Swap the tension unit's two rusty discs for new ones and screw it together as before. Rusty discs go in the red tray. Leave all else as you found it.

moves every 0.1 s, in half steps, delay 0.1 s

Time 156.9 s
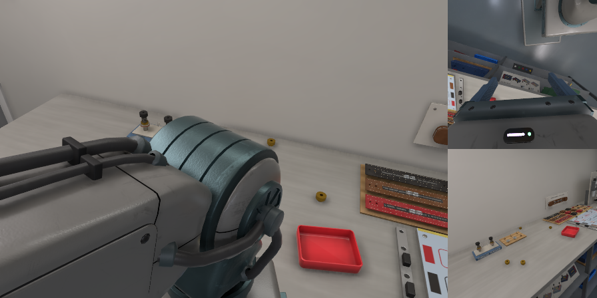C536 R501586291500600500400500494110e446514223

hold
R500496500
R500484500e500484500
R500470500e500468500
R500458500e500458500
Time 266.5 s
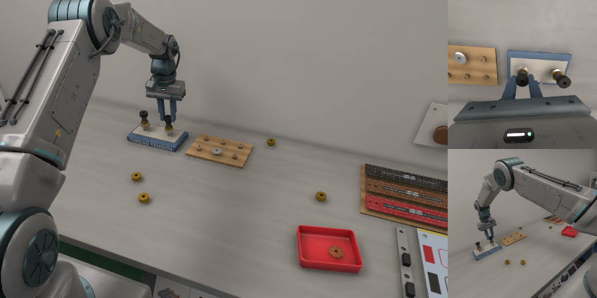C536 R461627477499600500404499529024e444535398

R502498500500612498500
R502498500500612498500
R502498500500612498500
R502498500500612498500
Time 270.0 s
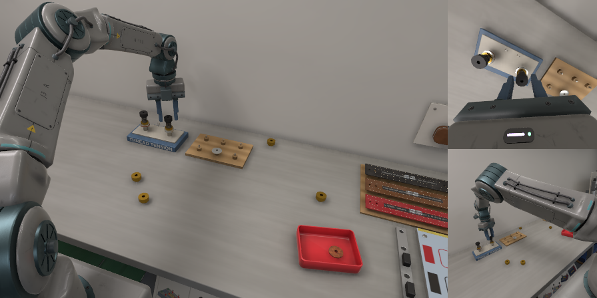C536 R461627477500600500598500520036e428541401

R500500500500386502500
R500500498500388500500
R500500500500388500500
R498500500498386500500e516494498
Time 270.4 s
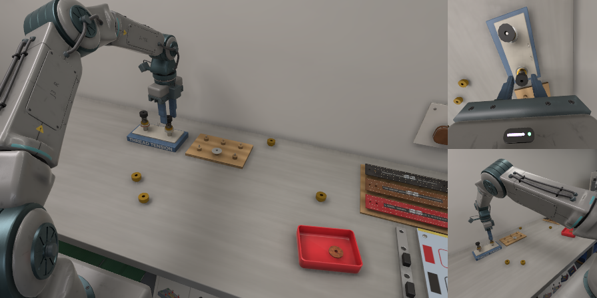C536 R461627478500600500541500591036e433538400

R500500500498388500500
R500500500500388502500
R500500498500388502500
R500500498500386500500
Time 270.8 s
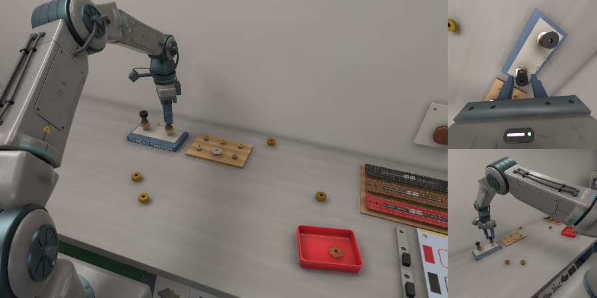C536 R461627478500600500460500592036e438536399

R500500500500386500500
R500500500498388500500
R500500500498388500500
R498500500500388502500
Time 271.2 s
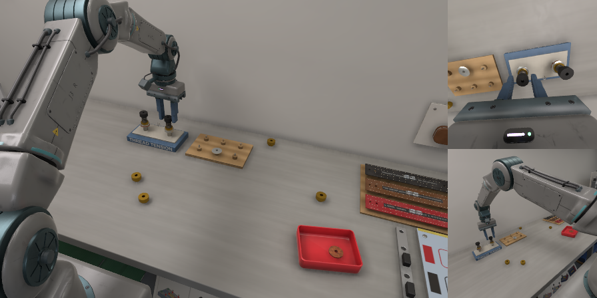C536 R461627477500600500405500531036e443535398

R500500500500388502500
R500500500500388500500
R500500500500386500500
R500500500500386500500
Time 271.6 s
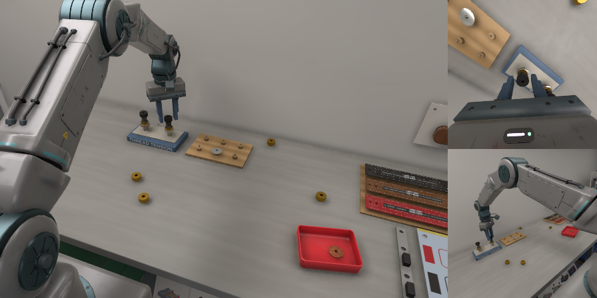C536 R461627478500600500408500460036e449534397

R500500500498388502500e518506498
R498500500498388502500
R498500500500388500500
R500500498500388500500
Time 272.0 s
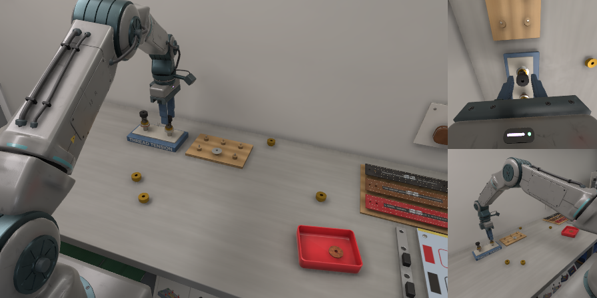C536 R461627478500600500468500405036e454535397

R500500498500388502500
R500502500500386502500
R500502500500386502500
R500500500500388500500
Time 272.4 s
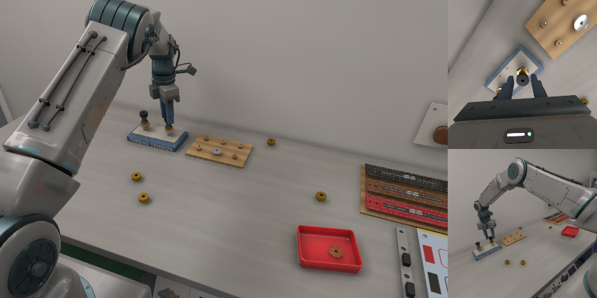C536 R461627477500600500558500419036e460536396

R500498500500392500500
R498500500500430502500
R500500500500474502500
R500500500500496500500
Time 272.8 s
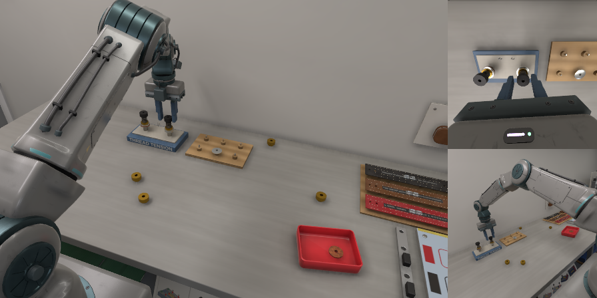C536 R461627477500600500597500477036e464538395

hold
hold
R500500500500500500482
hold
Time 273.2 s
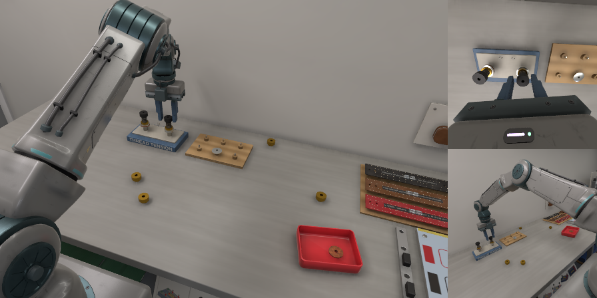C536 R461627477500600500598500479036e464538395

hold
hold
R498500500500506500500
R498500500500542500500
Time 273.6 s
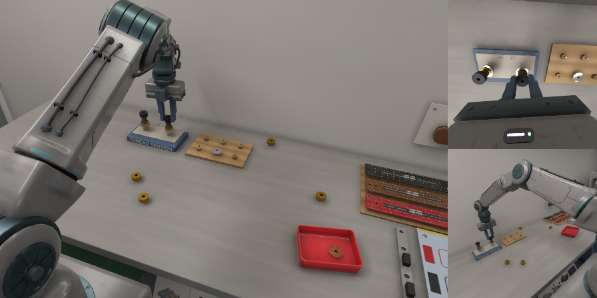C536 R461627477500600500598500478024e464538395

R498500500500584500500
R498500500502608500500
R498500500500614498500
R500500500500614498500
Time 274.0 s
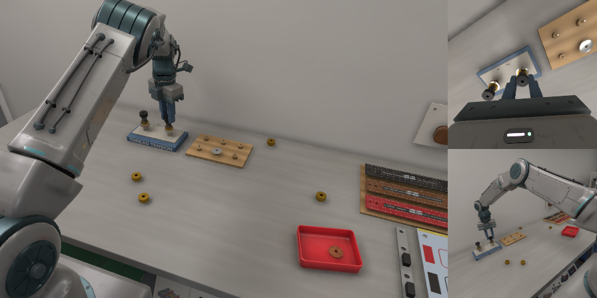C536 R461627477500600500567500426024e462537396

R500500500500612498500
R500500500500612498500
R500500500500614498500
R500500500500614498500
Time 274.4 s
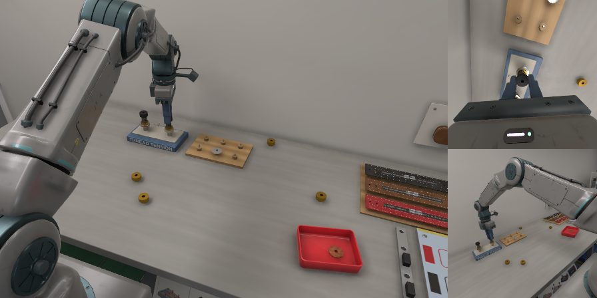C536 R461627477500600500490500401024e456535396

R500500500500612498500
R500500500500612500500
R500498500500614500500
R500498500500614498500
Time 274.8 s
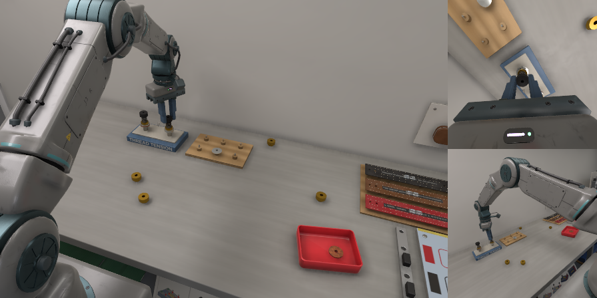C536 R461628477500600500419500441024e451535397

R500498500500612498500
R500498500500612498500
R500498500500614498500
R500498500500614498500
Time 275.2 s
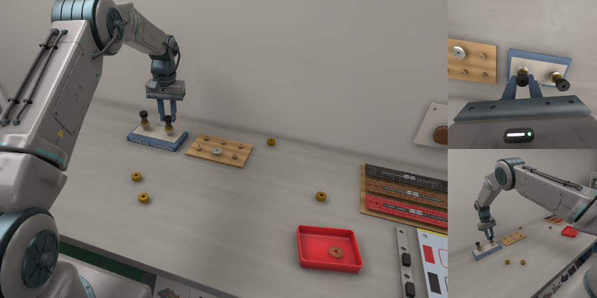C536 R461628477499600500401499510024e445535398

R502498500500612498500
R502498500500612498500e465506504
R502498500500612498500
R502498500500612496500
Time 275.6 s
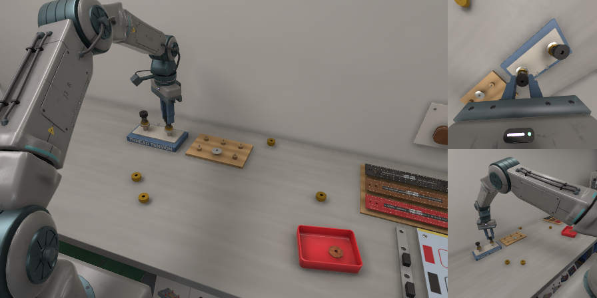C536 R460628477499600500450500587024e439536399

R502496500500614496500
R502496500500614498500
R502496500500612498500
R502496500500612498500
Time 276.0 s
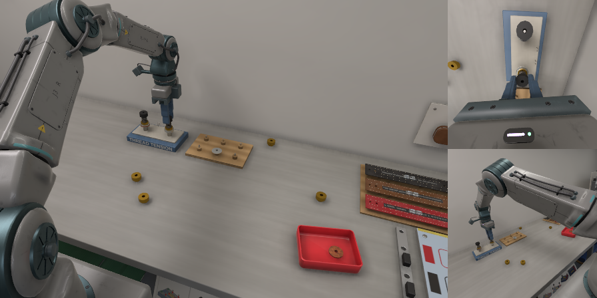C536 R460628477499600500531500595024e433538400

R502496500500612498500
R502496500500614498500
R502496500500614498500
R502496500502612498500
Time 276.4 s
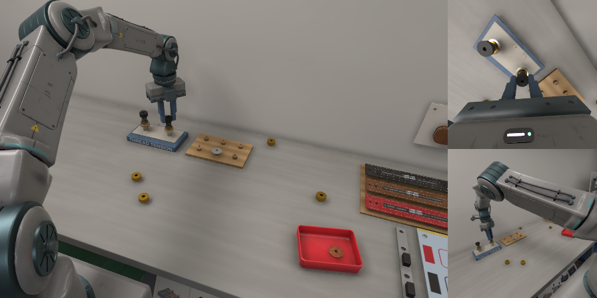C536 R460628477499600500591501540024e429540401

R502496500502606498500
R504496500500570498500
R504496500500528498500
hold
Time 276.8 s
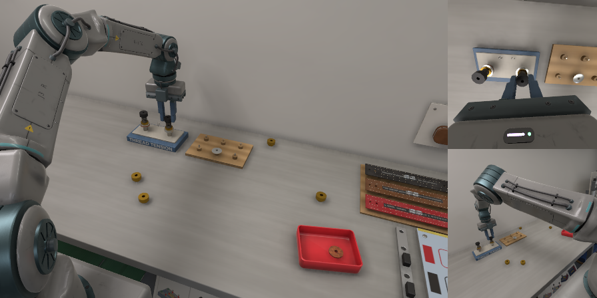C536 R460628477499600500598501480024e426543401

hold
R500500500500500500500
hold
hold
hold
R500500500500500500500
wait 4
R500500500500500500512
hold
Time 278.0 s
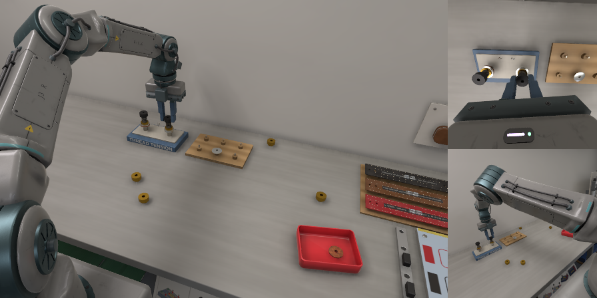C536 R460628477499600500598501478024e426543401

hold
hold
R502498500500474498500
R504496500500428498500
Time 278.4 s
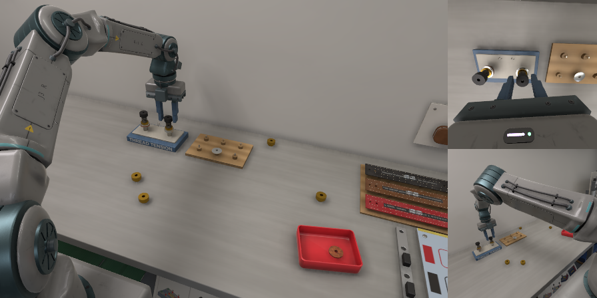C536 R460628477499600500598501478036e426543401

R502496500500398500500
R502498500500388502500
R500500500500388502500
R500500500500388500500
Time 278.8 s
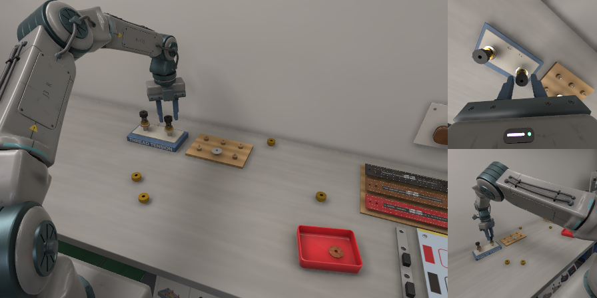C536 R461628478500600500591500542036e429540401

R500500498500386500500
R500500498498386500500
R500500500498388500500
R500500500500388502500
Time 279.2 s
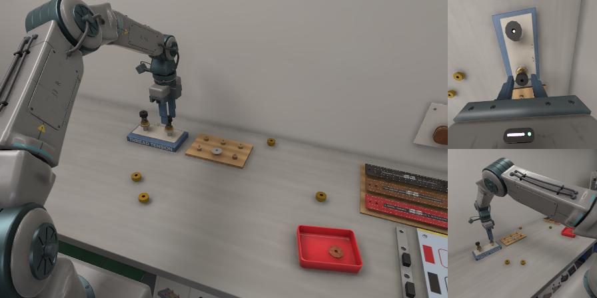C536 R461628477500600500529500596036e434537400

R500500500500388502500e519492496
R500500498500388500500
R498500500500386500500
R500500500498386502500
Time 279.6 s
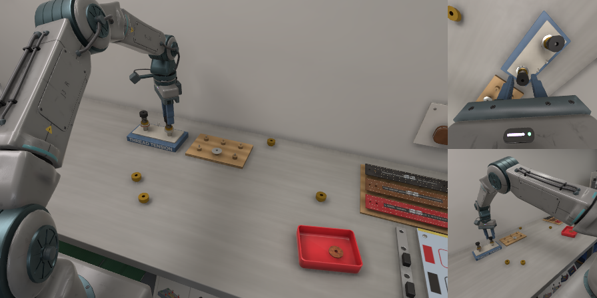C536 R461628477500600500449500586036e439536399

R502500500498388500500
R500502500500388500500
R498500498500388502500
R500500500500388502500
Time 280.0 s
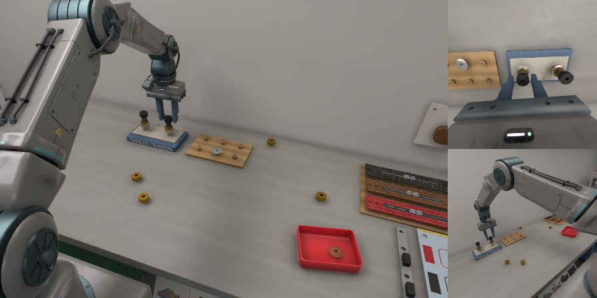C536 R461628478500600500402500519036e444535398

R500500502500388500500
R498500500500386500500
R498500498500386500500
R500500500500388500500
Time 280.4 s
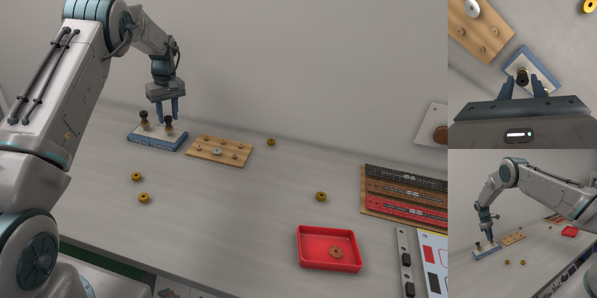C536 R461628478500600500414500449036e451534397

R500500500500388502500
R500500500498388502500
R500500500500388500500
R498500500500388500500
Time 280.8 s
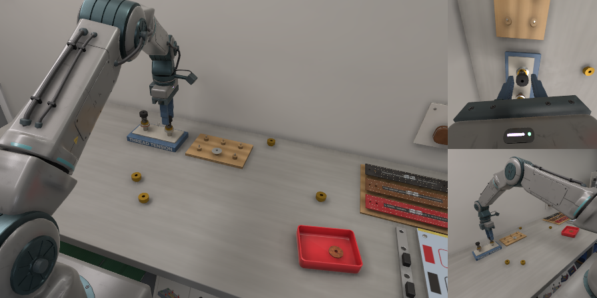C536 R461628477500600500481500402036e457535396

R500500498500386500500
R502500500500386502500
R500500500500388502500
R500500500500388500500
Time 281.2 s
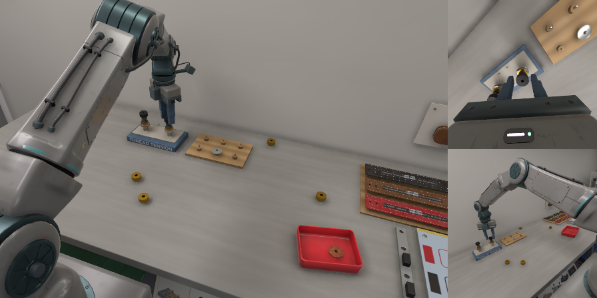C536 R461628477500600500568500427036e462537396

R498500500500412500500
R498500500500456500500
hold
hold
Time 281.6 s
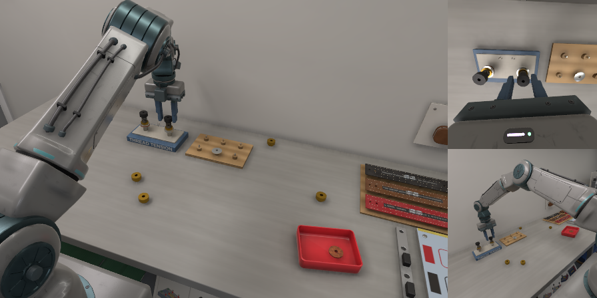C536 R461628477500600500598500479036e466538395

R500500500500502500482
hold
hold
hold
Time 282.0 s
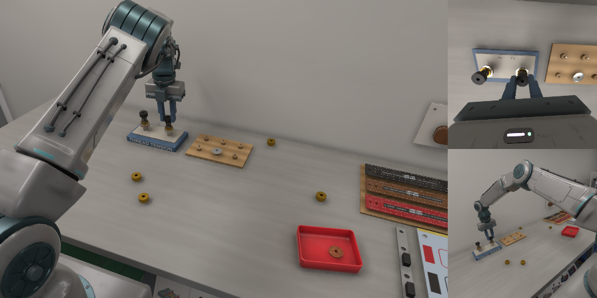C536 R461628477500600500598500479024e466538395

R498500500500508502500
R498500500500546500500
R500500500500588500500
R500500500500608500500e469490505
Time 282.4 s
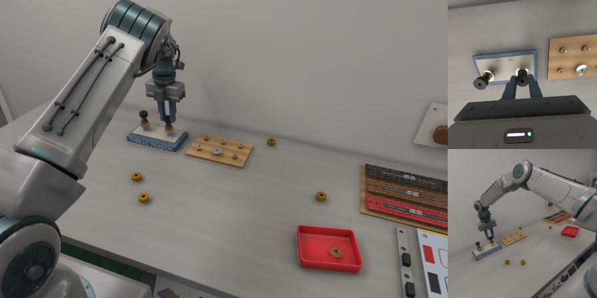C536 R461628477500600500590500457024e465538395

R500500500500612500500
R500500500500614498500
R500500500500614498500
R500500500500612498500
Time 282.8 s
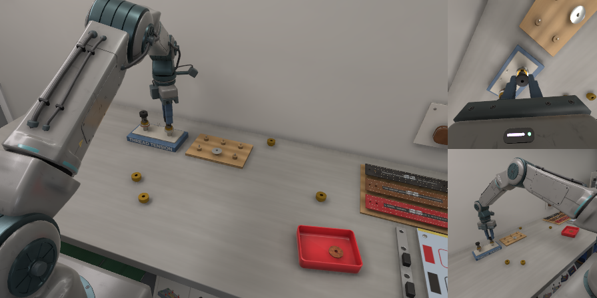C536 R461628477500600500539500408024e459536396

R500500500500612498500
R500500500500614498500
R500500500500614498500
R500500500500612498500
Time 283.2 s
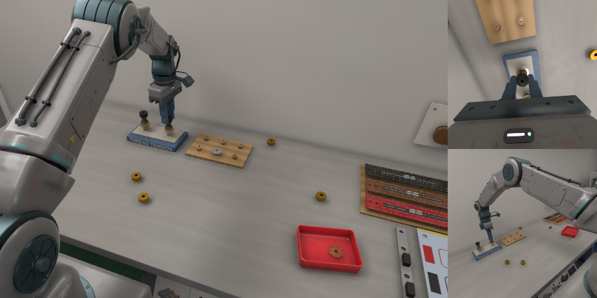C536 R461628478500600500448500415024e453535397

R500498500500612498500
R500498500500612498500
R502498500500612498500
R502498500500614498500
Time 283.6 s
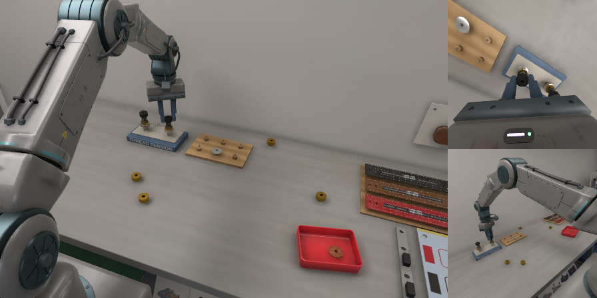C536 R461628478500600500402500481024e448535398

R502498500500614498500
R502498500500612498500
R502498500500612498500
R502498500500614498500
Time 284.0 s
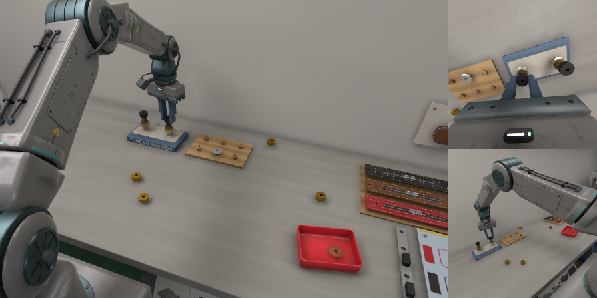C536 R461628478499600500420499560024e443535399

R502498500500614498500
R502498500500612498500
R502498500500612498500
R502496500500612496500
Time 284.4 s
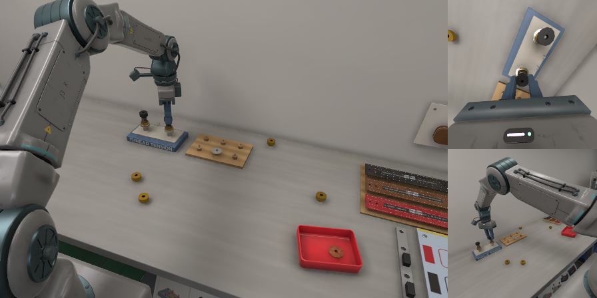C536 R460628477499600500492500600024e437537399

R502496500500612496500
R502496500500614498500
R502496500500614498500
R502496500500612498500
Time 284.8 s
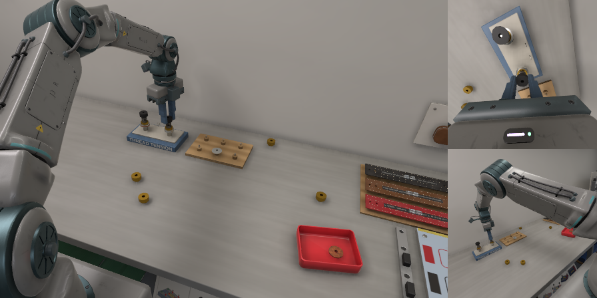C536 R460628477499600500569500573024e432539400

R504496500500612498500e473516505
R504496500502612498500
R504496500500606498500
R504496502500568498500
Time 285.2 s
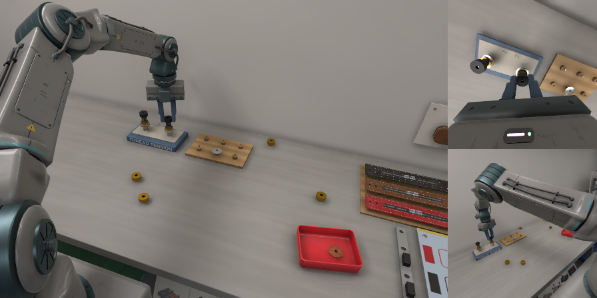C536 R460628477499600500600501499024e427542401

hold
hold
hold
R500500500500500500500
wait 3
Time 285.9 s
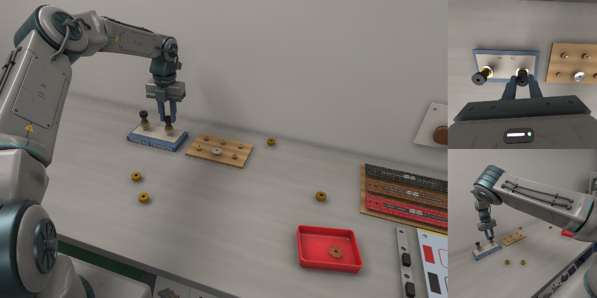C536 R460628477499600500598501478024e426543401

R500500500500500500500
hold
hold
hold
R500500500500500500512
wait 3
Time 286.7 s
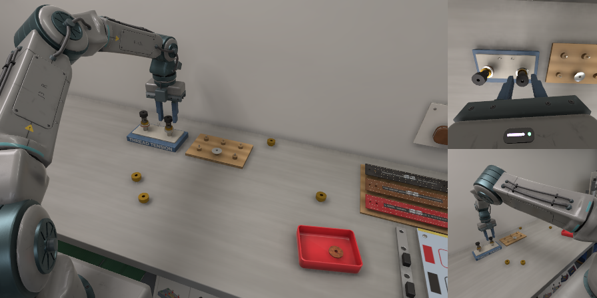C536 R460628477499600500598501478036e426543401

R502500500500488500500
R502498500500448498500
R504496500500408498500
R502496500500390500500
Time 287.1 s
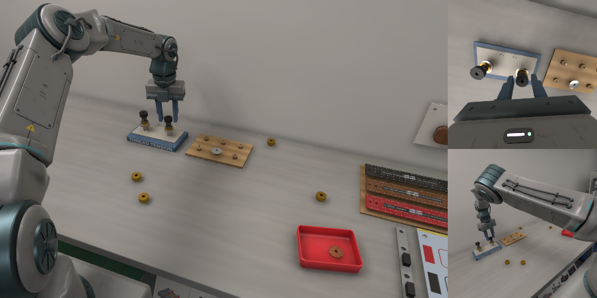C536 R460628478500600500600500504036e426542401

R502498500500388502500
R500500500500386502500
R500500498500386500500
R500500498500388500500
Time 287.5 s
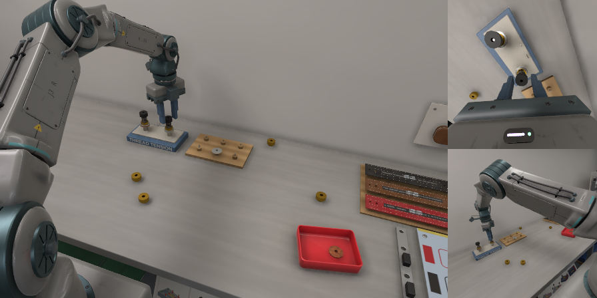C536 R461628477500600500564500577036e431539400

R500500500498388500500
R500502500498388502500
R500500500500388502500e520494498
R500498500500386500500
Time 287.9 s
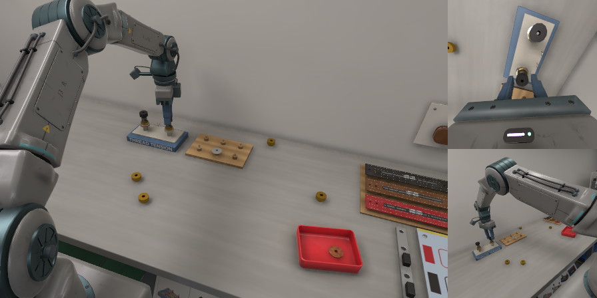C536 R461628478500600500486500599036e436537400

R498500500500386500500
R500500500498388500500
R500500498498388502500
R500500500500388502500
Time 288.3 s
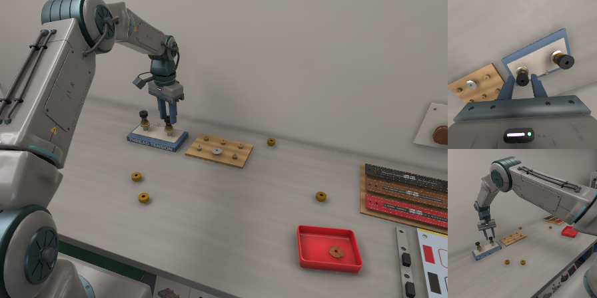C536 R461628478500600500417500556036e441535399

R500500500500388502500
R500500500500386500500
R500500500500386500500
R500500500500388500500
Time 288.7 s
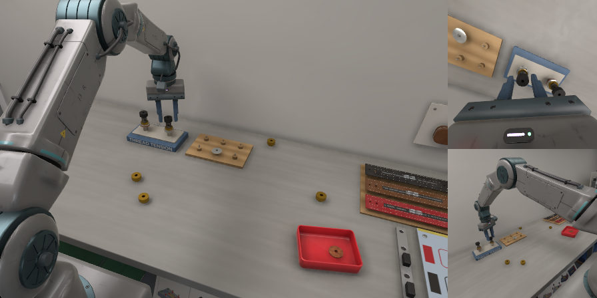C536 R461628478500600500403500475036e447535398

R500500500500388500500
R498500500500388502500
R498500500498388502500
R500500500500388500500
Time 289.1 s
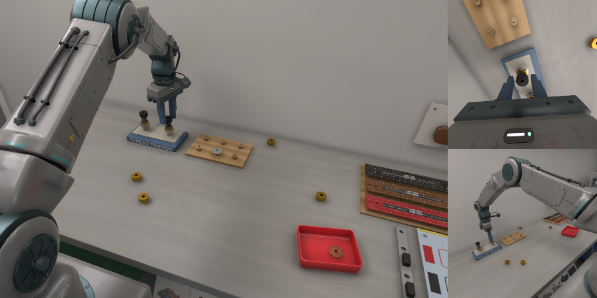C536 R461628478500600500453500412036e453535397

R500502498500386500500
R500500498500386500500
R500500500500388502500
R498500500500388502500
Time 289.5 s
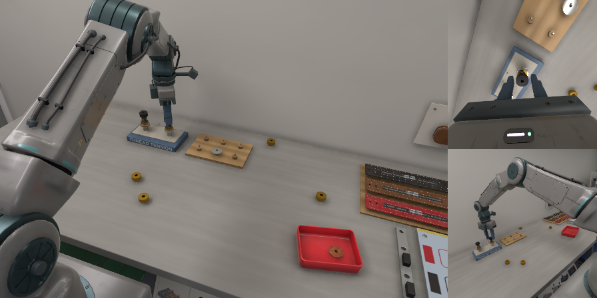C536 R461628477500600500535500406036e459536396

R500500500500388500500
R500500500500388500500
R500500500500398502500
R500500500500438502500
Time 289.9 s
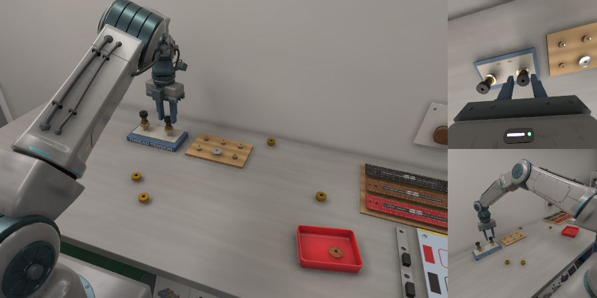C536 R461628477500600500592500462036e464538395

R500500500500478500500
hold
hold
R500500500500502500480
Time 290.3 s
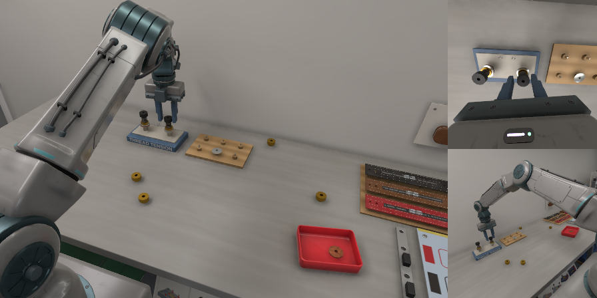C536 R461628477500600500598500479036e466539395

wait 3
R498498500500500500492
hold
hold
R498500500500540500500
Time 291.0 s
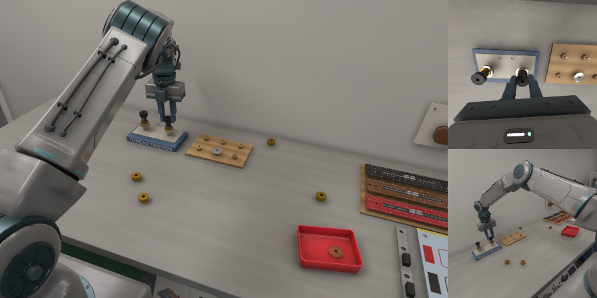C536 R461628477500600500598500479024e466538395

R498500500500582500500
R500500500500598500500e472488503
R500498500500600498500
R500498500500600498500
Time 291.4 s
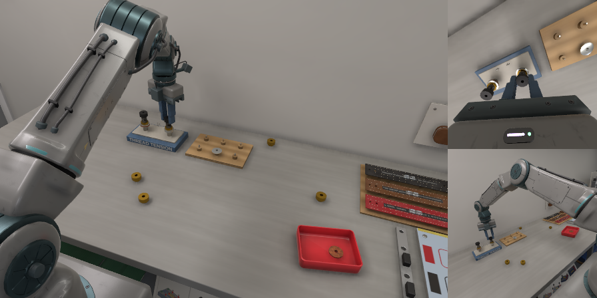C536 R461628477500600500571500429024e462537396

R500498500500600498500
R500498500500598498500
R500498500500598498500
R500498500500600498500
